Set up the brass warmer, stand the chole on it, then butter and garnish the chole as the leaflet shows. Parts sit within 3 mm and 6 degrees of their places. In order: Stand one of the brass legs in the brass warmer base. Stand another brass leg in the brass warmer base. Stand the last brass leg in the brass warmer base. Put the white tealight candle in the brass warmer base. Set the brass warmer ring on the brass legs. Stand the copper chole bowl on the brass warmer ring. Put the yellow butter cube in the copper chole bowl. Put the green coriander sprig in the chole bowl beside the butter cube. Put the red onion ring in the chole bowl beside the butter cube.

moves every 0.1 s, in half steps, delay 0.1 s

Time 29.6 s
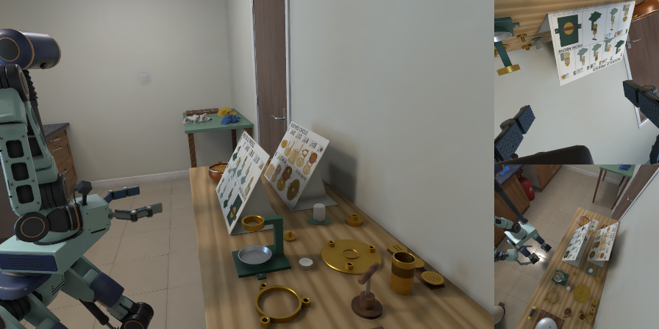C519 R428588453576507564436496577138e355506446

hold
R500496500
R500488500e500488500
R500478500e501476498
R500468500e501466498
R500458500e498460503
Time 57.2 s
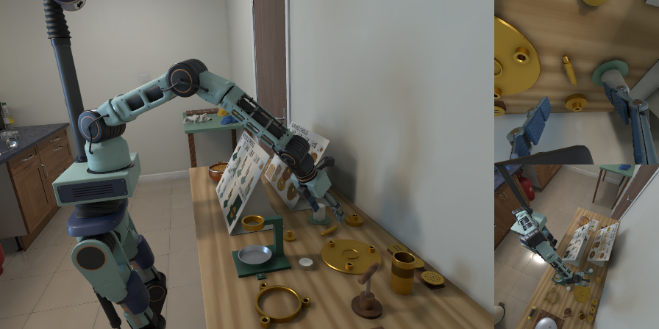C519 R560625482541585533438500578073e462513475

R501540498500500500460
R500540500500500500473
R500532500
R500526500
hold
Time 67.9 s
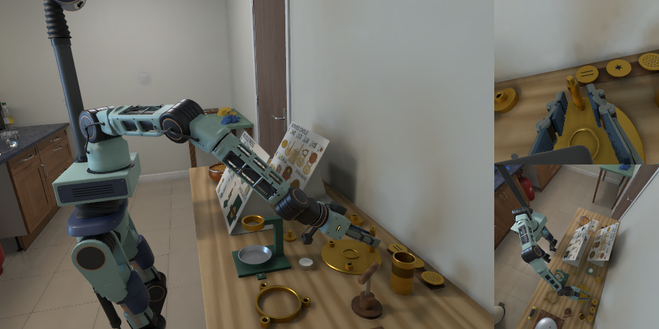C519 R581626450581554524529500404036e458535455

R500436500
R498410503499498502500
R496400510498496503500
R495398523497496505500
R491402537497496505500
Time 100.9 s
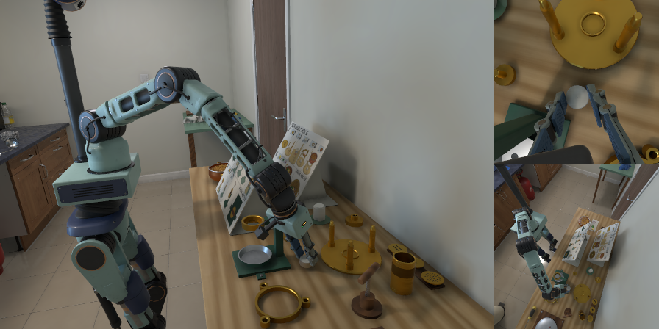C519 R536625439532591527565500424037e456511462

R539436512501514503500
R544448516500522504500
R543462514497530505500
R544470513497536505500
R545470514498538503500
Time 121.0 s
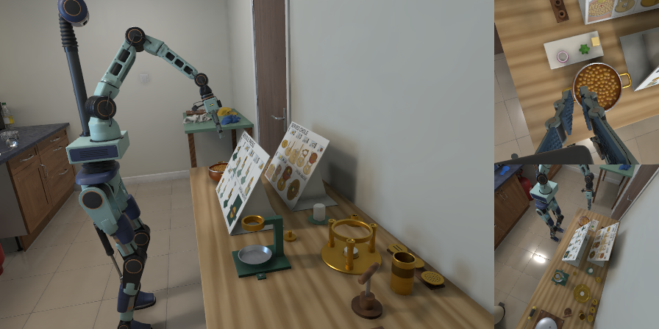C519 R461595647527595487518481403015e373473656

R480574521498500503500
R487564513498500503500
R492556509498500503500
R495548504
R497538501
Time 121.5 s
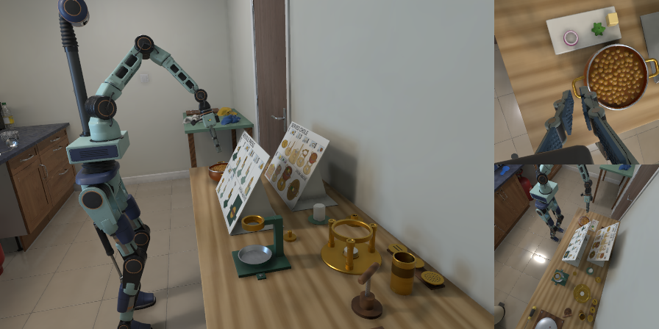C519 R457611651524596484519480404015e379482663

R500520500500500500500
hold
hold
hold
R503524495
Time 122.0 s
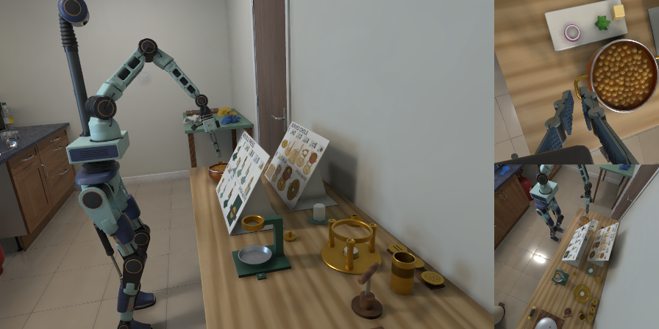C519 R457615651524596484519480404015e380483663

R506550490498500499500
R512560488
R514554492
R512546491
R509540494
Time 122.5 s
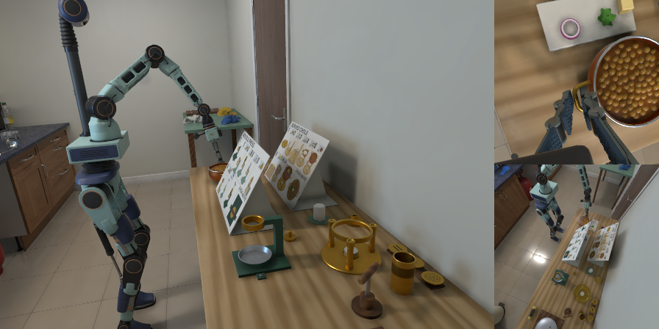C519 R460629648524596483518479404015e389493664

R508530495
R505524496
R503514495
hold
hold
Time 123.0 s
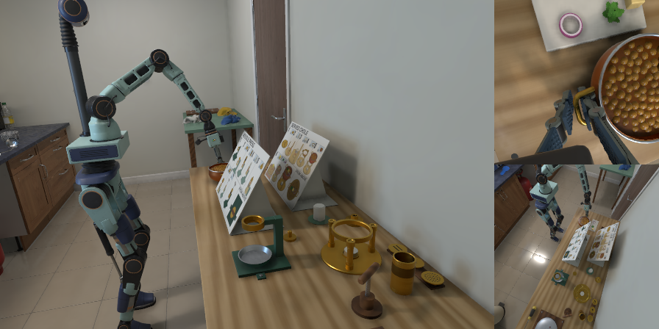C519 R461634648525596484519479404014e392496664

hold
R501500498500500500485
hold
hold
R499500502
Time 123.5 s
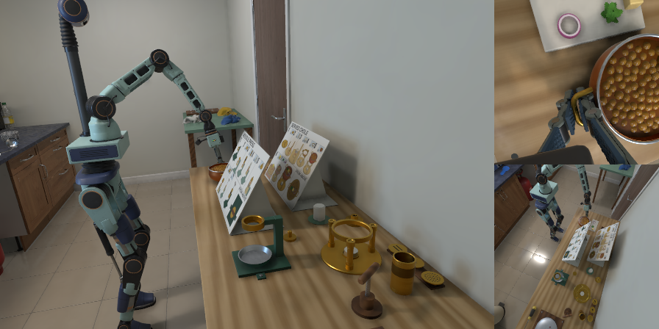C519 R462634647525596484519479404006e392496664

hold
hold
hold
R498500499494500499500
R499498497485502498500
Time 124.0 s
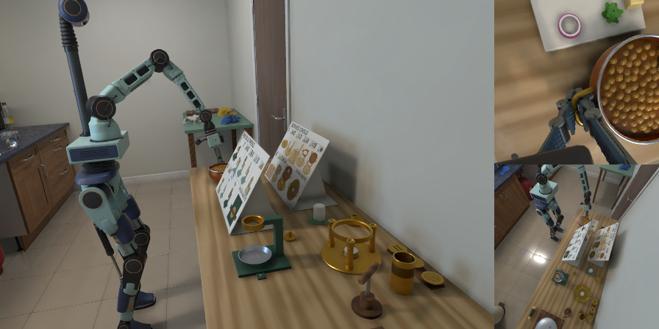C519 R462634647525595482519477404004e391497665

R500496496483502497500
R500494496482500496500e467532557
R501494494482500496500
R503490495483500494500
R502476497489500495500
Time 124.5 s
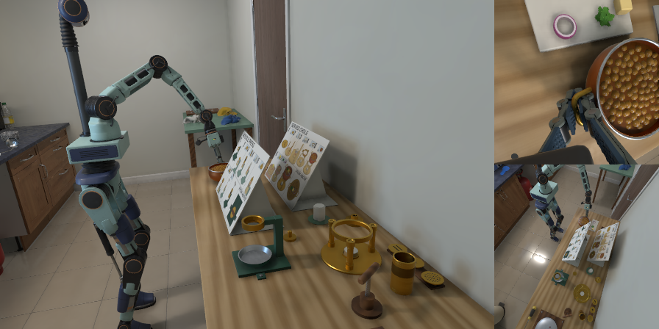C519 R462633646527591468518463409004e384504678

R501460498
R501446498
R500430500
R499418502
R498414499
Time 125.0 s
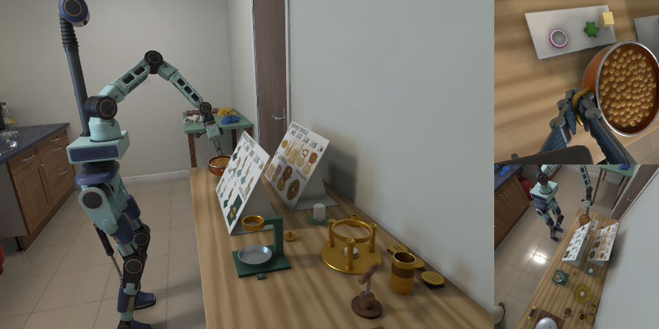C519 R462618646527591468517462409004e378495676

R501412498e462466500
R504408498
R503404499496500500500
R502406497
R506406494
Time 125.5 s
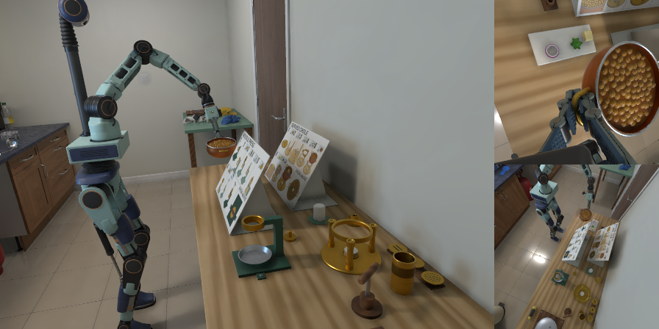C519 R463592645527591467517462409004e370482671

R506408494
R510408492
R515406488
R521416480494500499500
R532424470
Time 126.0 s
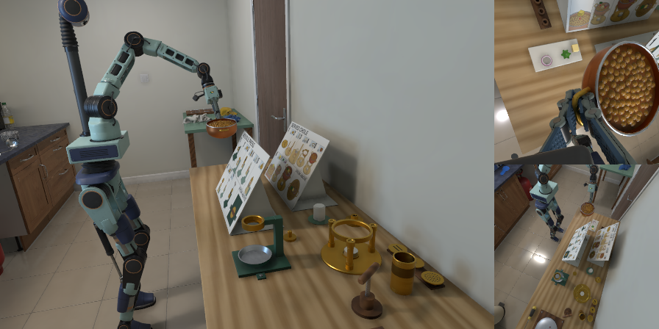C519 R466570642527591467517462409004e365474664

R547446458
R556468450497500498500
R555478449e545522492
R551474451e541522495
R545470457
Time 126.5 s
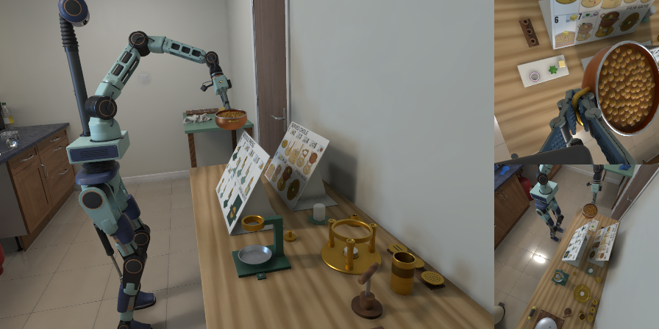C519 R480561629526591468516463409004e376476658

R541470460
R536474464
R533478466
R529482468
R526486474
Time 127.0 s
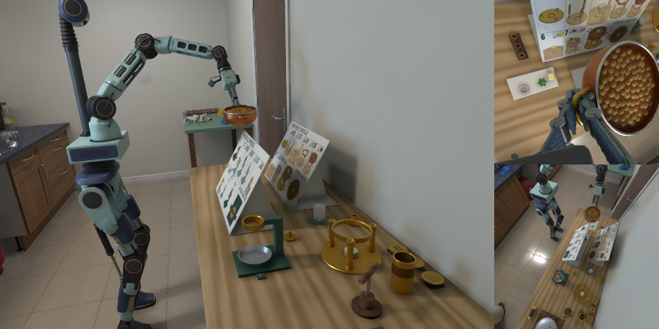C519 R490556619526591467516463409004e384480652

R519496481
R514504485
R507504493
R501494498492500498500
hold
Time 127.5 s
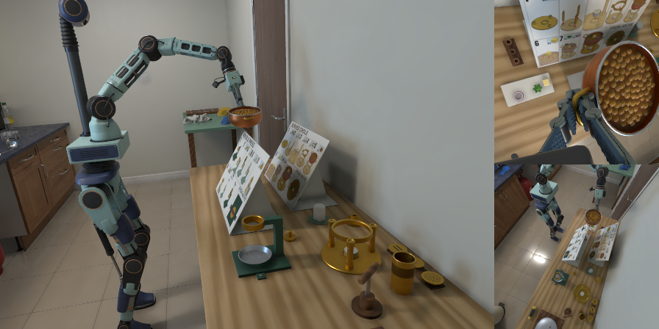C519 R494558616527590467516462409004e388482651

R497492501491500499500
hold
hold
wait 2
R497494501
R497492501
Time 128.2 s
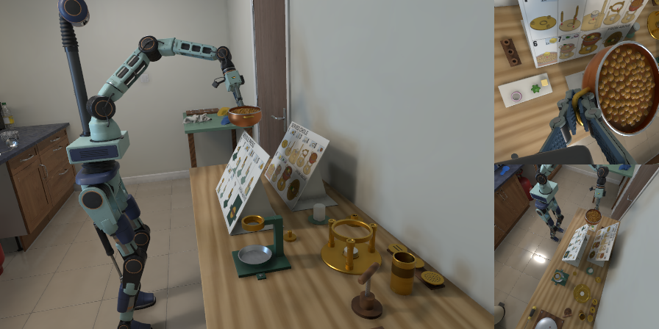C519 R493557616527590466516461410004e388482651

hold
hold
R497494501
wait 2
B500498500
B501496500
B501493500
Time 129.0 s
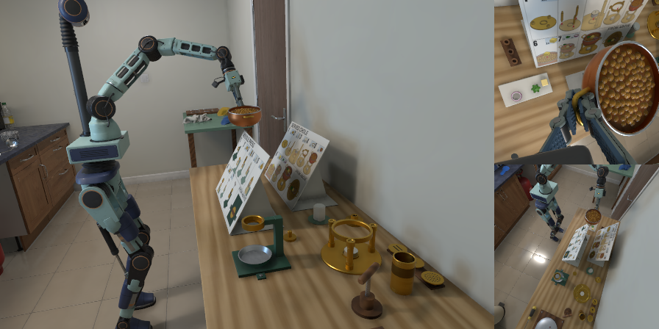C519 R493557615527590466516461410004e388482651

B502491500
B502489500
B502487500
B502484500
B503482500
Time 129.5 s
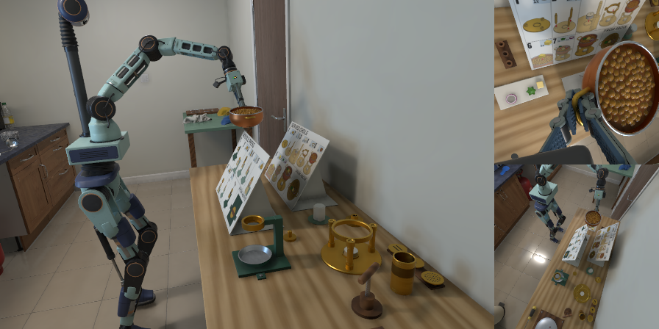C519 R496557610527590466516461410004e390482644

B504480500
B504479500
B504477500
B504474500
B505473500
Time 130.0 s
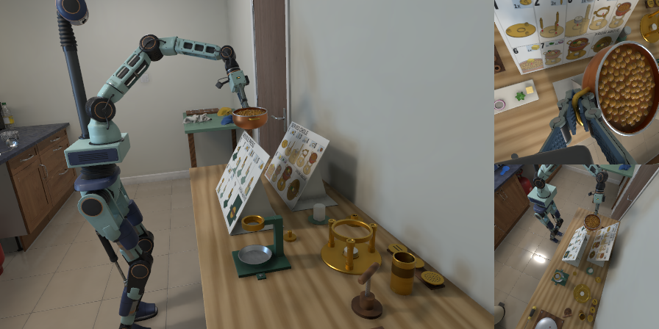C519 R500557599527590466516460410004e395482633

B505472500
B506470500
R497494501494500499500 B506468500
B506467500
B506465500
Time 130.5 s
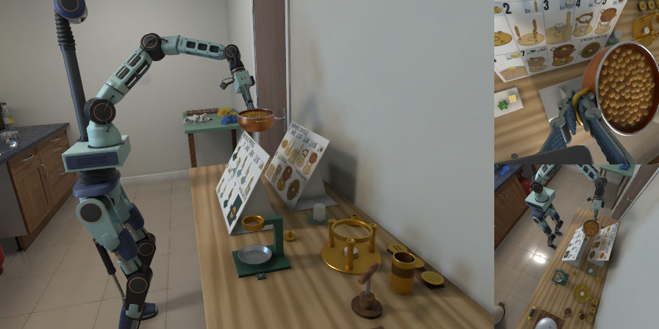C519 R506557583527590465516460410004e401482617

B506464500
B506464500
B506463500
B507461500
B507461500
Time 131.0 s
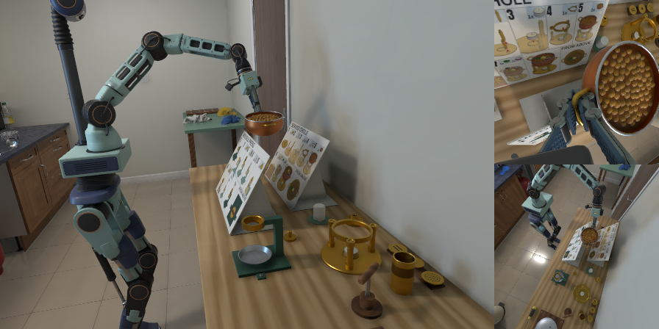C519 R514557562527590465516460410004e408482598

B507461500
B507461500
B507459500
B507459500
B507460499
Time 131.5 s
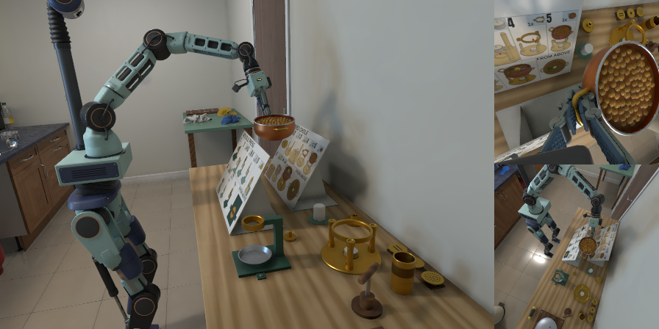C519 R523557541527590465516460410004e417482577

B507460499
B507460500
B507461500
B507461500
B507462500
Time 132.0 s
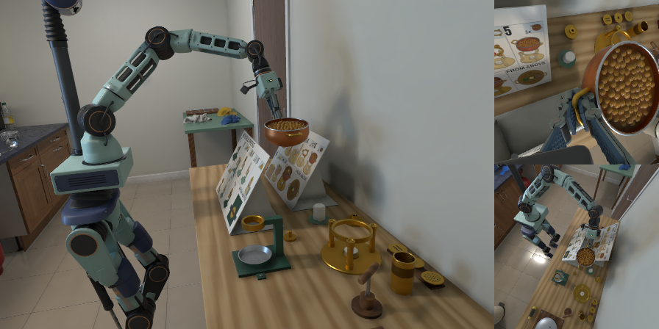C519 R530557523527590465516460410004e425482557

B506463500
B506463500
B506464500
B506466500
B506468500
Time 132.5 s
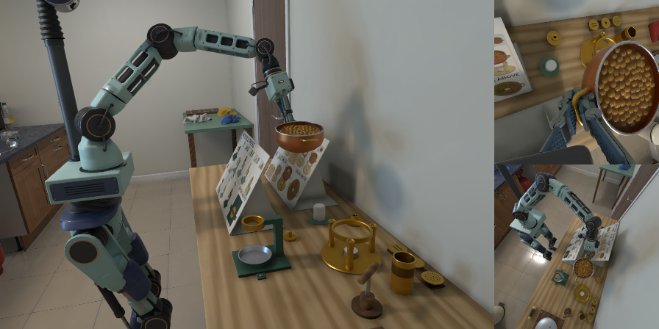C519 R537557503527590465516460410004e432482538

B506469500
B505470500
B505471500
B505473500
B505475500
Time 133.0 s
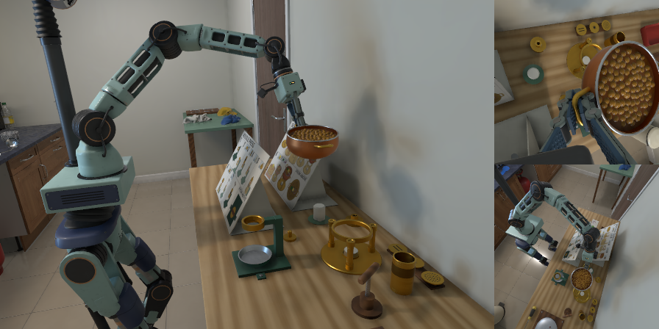C519 R544557487527590465516460410004e438482523

B504477500
B503479500
B503481500
B503483500
B503485500
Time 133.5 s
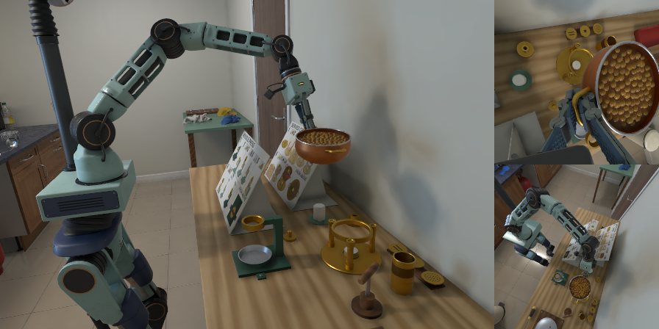C519 R548557476527590465516460410004e443482512

B503486500
B502489500
B501491500
B501494500
B501496500
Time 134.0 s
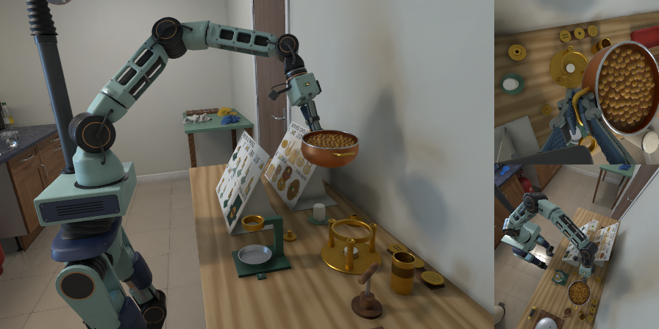C519 R550557471527590465516460410004e445482507

hold
hold
hold
R502508501
R509524501
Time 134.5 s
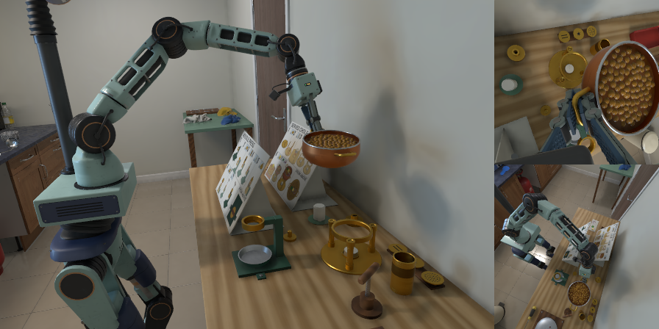C519 R551558470527590465516460410004e445482507

R513538501
R515542502
R517550503
R519558500
R522564499
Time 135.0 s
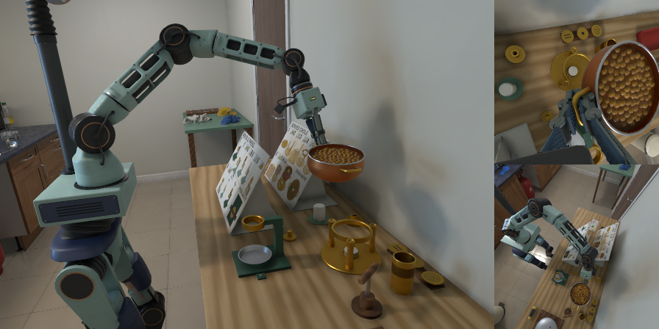C519 R556573471527590465516460410004e452489507

R522560502
R521556501
R518552502
R517548499
R515542502
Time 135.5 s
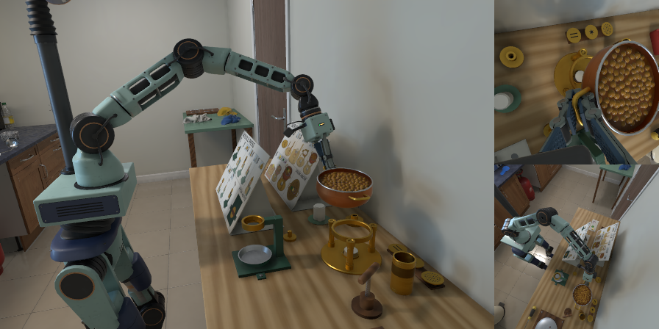C519 R562590471527590465516460410004e460500507

R512540503e517534506
R512534500e515532507
R510530499e511530509
R509526501e509528508
R506522501e507524507
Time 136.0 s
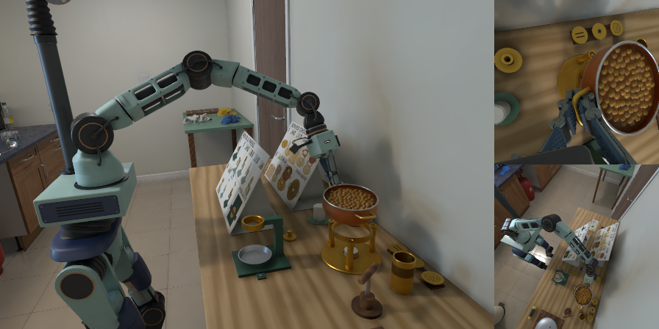C519 R566601471527590465516460410004e464508506

R503518499e506520509
R500508500e504512509
Re500508512
Re495502511
Re496502510
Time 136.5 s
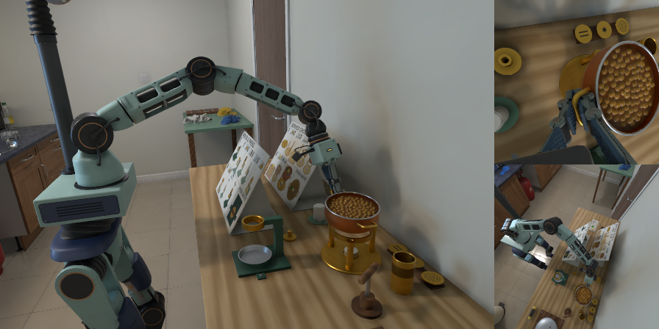C519 R566605471527590465516460410004e465511506

R498492499e496502510
Re499504509
Re496502510
R498494499492500498500e499506513
R501502498485500498500e498524527
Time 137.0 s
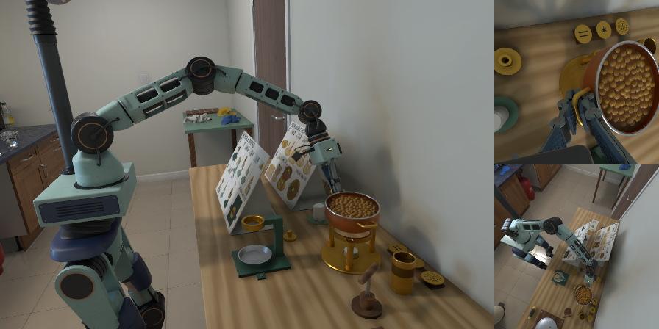C519 R567605471527589465516460410004e465511506

R501514498478500498500
R500520500480500497500
R500518500487498499500
R498514496e506518506
R497510498497500501500e503510502
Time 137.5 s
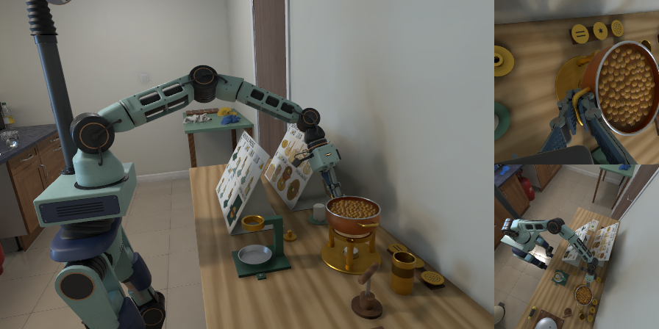C519 R567610470528585456516451415004e466518511

R496504502507500500500e505494491
R494496506515500502500e507480476
R494498510523500505500e511476462
R495502511525502506500e511476455
R496500510527502505500e515480453
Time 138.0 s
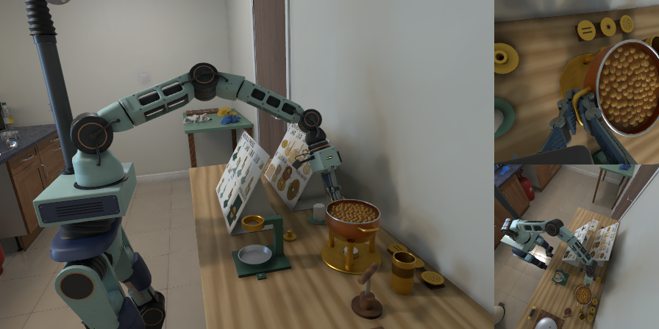C519 R567611471526591467517462409004e468513503

R498498508527500505500e513482452
R498498508526500504500e514486450
R498498508526500504500e514490450
R498498508527500505500e514494450
R499498506526502504500e512498453
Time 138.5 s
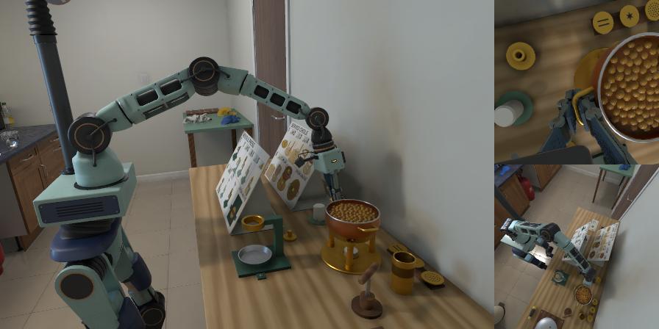C519 R566612473520598492519489402005e471510490

R500498504516502501500
R499498502
hold
R500498500500500500500
hold
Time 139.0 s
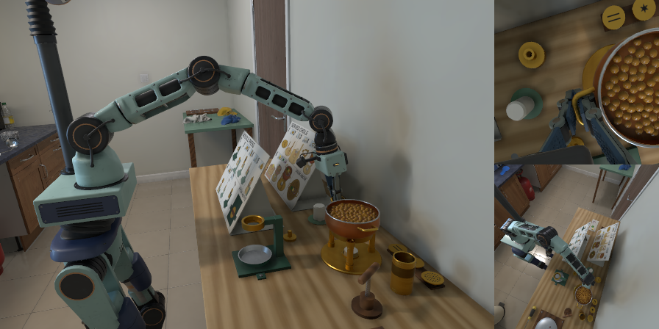C519 R566612473520598499518495402005e471510487

hold
R500502500506500499510
R500502500504500500506
hold
hold
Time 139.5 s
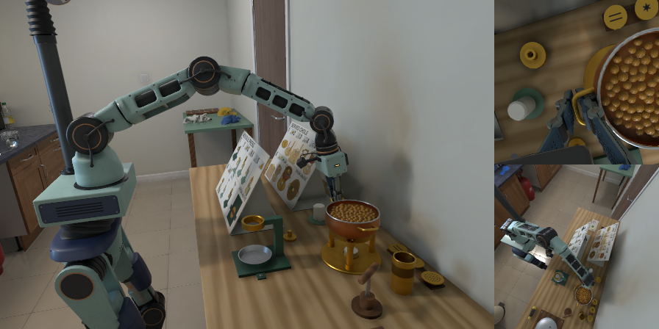C519 R566612474520598501518497402012e472510486

R498500499
R496484500e493488507
R491464499e488474509
R490448501e483464504
R488442500e482464503
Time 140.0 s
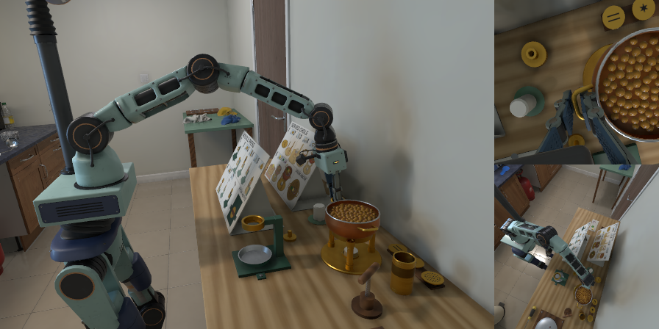C519 R565607473520598501518497402013e469505487

R488444500e482466503
R490450501e485472502
R494470501
hold
R500500500
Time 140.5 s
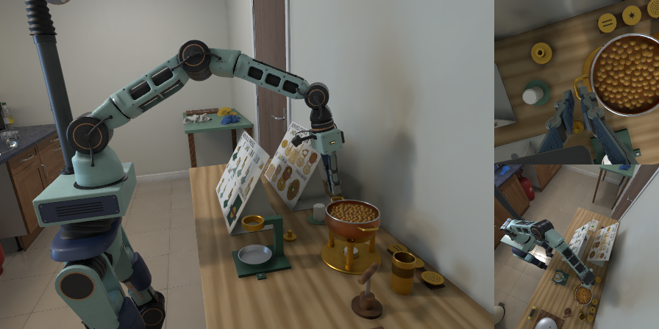C519 R562595474520598501518497402013e466499487

hold
hold
hold
R503502499
hold
R503502499
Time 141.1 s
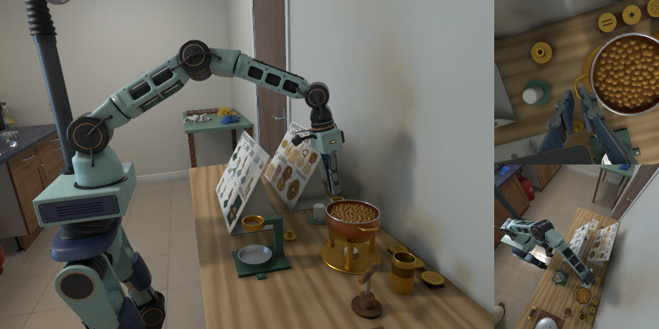C519 R563595474520598501518497402013e466500487

hold
hold
hold
R493476515501500498519
R489456533
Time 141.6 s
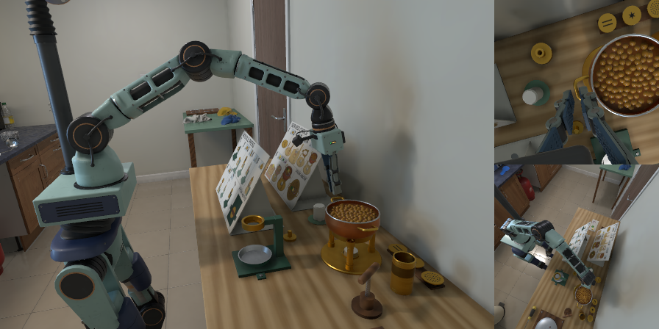C519 R563594475520598501518498402013e465498488

R477460564502500497500
R468486586502500497500
R466498601500500496500
R464502600
R464504600502500497500
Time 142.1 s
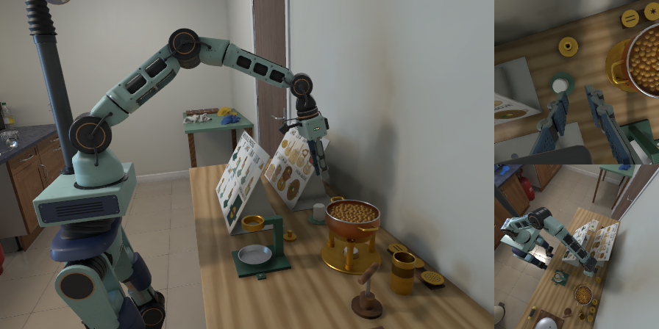C519 R555589498523597502518498402032e456490499

R465506598502502497500e464490555
R464504600502502497500
R463506602500500496500
R466504601
R464504600502500497500
